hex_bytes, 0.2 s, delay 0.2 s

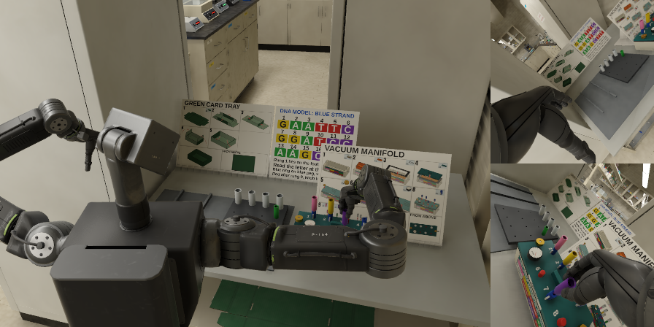R 270 801 1063, -7 100 -1, -19 -1 98, 10, tips 12 26 105, 22 49 107, 6 50 105, -9 34 48, -17 33 46. L -446 606 1095, 0 100 0, -46 0 -89, 81, tips 13 10 103, 18 -89 104, 3 -90 105, -11 -90 102, -24 -88 86. Base. Camera 1780, -2 50 86, 100 4 0

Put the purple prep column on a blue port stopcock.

7FE800819800800800FFF800800800800800800800800800800800800800800800800800800800800800000800800800800800800800800800800800800800800800800800800
